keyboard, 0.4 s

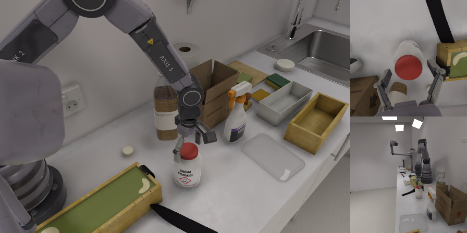R 28 548 491, 1 100 0, -67 0 -74, 77. Camera 678, -1 66 76, 100 1 0

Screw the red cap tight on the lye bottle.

> a1 w1 x38
